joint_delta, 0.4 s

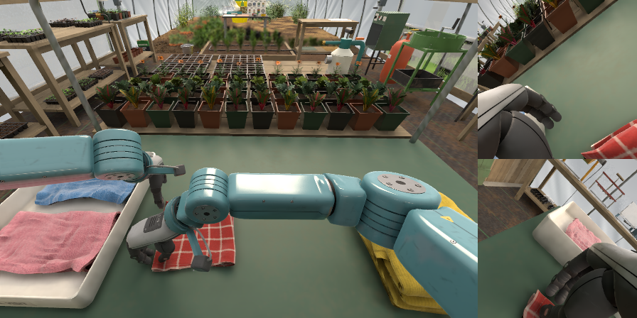R joints 86 4 -88 96 72 -48 1, 400 176 18, 0 13 -99, 0 99 13, 12, tips 15 33 124, 21 61 126, 4 61 125. L joints 106 46 -100 116 52 -80 91, 554 200 51, -3 -1 -100, -97 -26 3, 70, tips 15 -4 124, 21 -89 125, 4 -89 126. Torso joints 189. Base. Head 0 40. Camera 206 0 450, 77 0 -64, 0 -100 0

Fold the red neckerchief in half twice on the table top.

R497501498500498502500505t502495501i500501500m500500500 L478506484519439503530499t500500500i500500500m500500500 B500500500
